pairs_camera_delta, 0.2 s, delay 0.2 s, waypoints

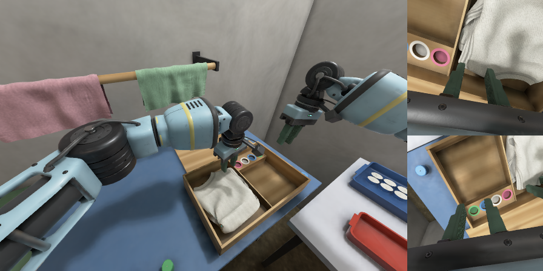R 282 17 470, -19 83 52, -92 4 -40, 31. L 92 111 501, 3 78 63, -81 39 -44, 34. Base. Head 0 38. Camera 482, 0 -79 -61

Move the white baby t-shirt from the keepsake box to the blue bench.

R: position x=+2 y=+7 z=+7 rotation rx=+1.0 ry=-4.8 rz=-3.1 | L: position x=+7 y=+19 z=+20 rotation rx=-0.5 ry=+3.2 rz=+4.3 | base forward=+0 left=+0 turn_left=+0.0 | head pan=+0.0 tilt=+0.1
